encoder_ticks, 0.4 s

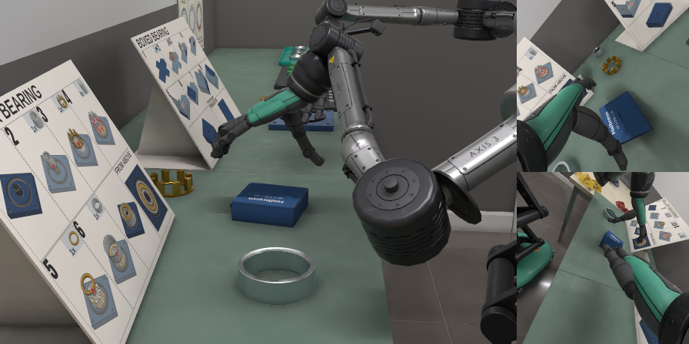R joints 92 58 -81 95 118 -73 -58, 492 -174 105, -1 0 -100, -3 100 0, 29, tips 56 104 74, 27 143 96, 5 154 102, -18 145 97, -40 123 85. L joints 57 35 -47 120 31 -100 57, 505 105 93, 0 0 -100, -100 -7 0, 96, tips 22 31 112, 21 -130 107, 4 -133 108, -13 -133 104, -32 -125 84. Torso joints 229. Base. Camera 161 1061 426, 34 -88 -32, -93 -36 -1
3090,2702,1126,3126,3393,1216,1386,29,56,104,74,27,143,96,5,154,102,-18,145,97,-40,123,85,2692,2449,1513,3408,2404,905,2702,96,22,31,112,21,-130,107,4,-133,108,-13,-133,104,-32,-125,84,229,0,0,2048

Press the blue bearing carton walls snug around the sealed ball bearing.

3090,2702,1126,3125,3393,1216,1385,29,56,104,74,26,143,96,5,154,102,-18,145,97,-40,123,86,2675,2442,1494,3393,2379,931,2708,96,14,30,112,21,-122,114,4,-123,115,-13,-124,111,-29,-119,90,229,0,0,2048
